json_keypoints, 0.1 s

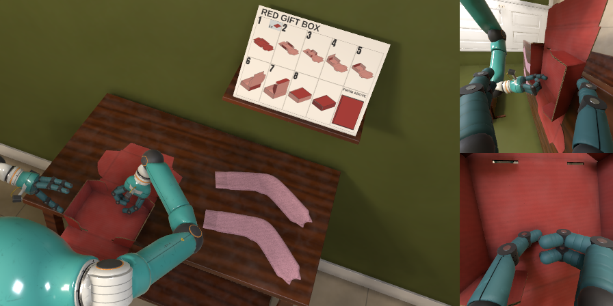R 477 -61 18, -33 27 -90, 9 96 25, 0, tips 0 1 145, 12 11 108, -12 12 108. L 377 107 112, 7 -95 -30, -2 30 -95, 126, tips 0 76 146, 12 -74 147, -12 -74 146. Base. Camera -387 -546 1455, 66 12 -74, 32 -94 13
{"right": {"points": [517.1, -92.9, 126.4, 476.3, -70.2, 15.4, 478.2, -51.0, 20.5], "thumb": [0.0, 0.7, 144.8], "index": [11.5, 11.3, 107.9], "middle": [-11.5, 11.5, 107.9]}, "left": {"points": [368.5, 221.6, 147.9, 375.5, 129.3, 42.2, 378.0, 85.5, 181.5], "thumb": [0.0, 75.6, 145.7], "index": [11.5, -74.0, 146.9], "middle": [-11.5, -74.2, 146.4]}, "base": [0.0, 0.0, 0.000]}

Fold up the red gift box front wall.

{"right": {"points": [516.2, -92.3, 114.9, 474.1, -76.2, 2.5, 477.1, -46.2, 10.0], "thumb": [0.0, -16.9, 152.6], "index": [11.5, 12.0, 108.1], "middle": [-11.5, 12.2, 108.1]}, "left": {"points": [369.5, 222.0, 147.3, 376.4, 129.6, 41.7, 379.1, 86.0, 181.1], "thumb": [0.0, 75.5, 145.8], "index": [11.5, -74.6, 147.0], "middle": [-11.5, -73.9, 147.1]}, "base": [0.1, 0.0, 0.000]}
